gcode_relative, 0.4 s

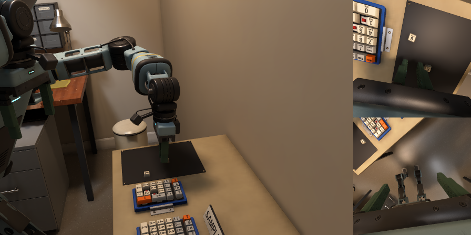R 351 -101 282, 0 0 -100, 0 -100 0, 110. L 551 165 50, -8 -5 -100, -41 91 -1, 22. Base. Camera 802 -652 546, -22 89 -40, 98 21 -6

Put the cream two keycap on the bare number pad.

T2 G91 G1 X-9.1 Y43.3 Z-13.2 A0.2 B-0.1 C0.1 S22.0
